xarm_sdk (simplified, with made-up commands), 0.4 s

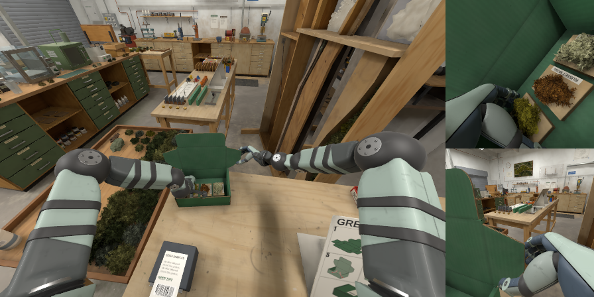R 612 -72 162, 7 78 -62, 100 -2 8, 44, tips 13 11 105, 17 68 105, 3 68 105, -10 68 102. L 535 149 13, 3 2 -100, -100 -6 -3, 81, tips 13 11 102, 18 -90 104, 3 -90 105, -11 -90 103. Base. Head 0 43. Camera 133 -1 665, 73 0 -68, 0 -100 0
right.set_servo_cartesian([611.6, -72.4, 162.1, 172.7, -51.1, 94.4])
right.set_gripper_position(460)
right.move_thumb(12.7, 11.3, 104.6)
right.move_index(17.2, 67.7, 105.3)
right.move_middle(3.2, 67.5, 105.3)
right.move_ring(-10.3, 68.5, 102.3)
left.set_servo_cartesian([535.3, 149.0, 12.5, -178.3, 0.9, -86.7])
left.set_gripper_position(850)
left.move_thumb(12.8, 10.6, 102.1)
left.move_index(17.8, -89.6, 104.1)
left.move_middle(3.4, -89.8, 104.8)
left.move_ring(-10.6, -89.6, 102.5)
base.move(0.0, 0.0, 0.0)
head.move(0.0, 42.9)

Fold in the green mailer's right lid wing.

right.set_servo_cartesian([560.9, -58.1, 138.0, 151.4, -38.9, 109.7])
right.set_gripper_position(517)
right.move_thumb(12.7, 7.8, 104.6)
right.move_index(17.7, 71.1, 105.4)
right.move_middle(3.1, 70.8, 105.3)
right.move_ring(-10.3, 71.4, 102.3)
left.set_servo_cartesian([533.9, 149.4, 1.0, -179.3, 1.0, -86.9])
left.set_gripper_position(765)
left.move_thumb(14.7, 6.3, 102.7)
left.move_index(17.7, -89.8, 104.1)
left.move_middle(5.0, -89.4, 105.9)
left.move_ring(-10.5, -89.6, 102.5)
